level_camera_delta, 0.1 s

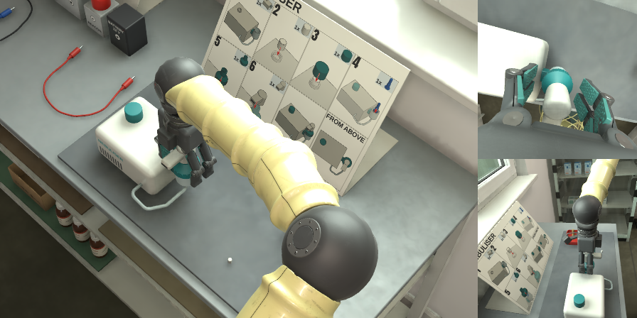R -86 1252 857, 0 100 0, 69 0 -72, 78. Camera 1366, 1 82 57, 100 -1 0

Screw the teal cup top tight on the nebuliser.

R500491500
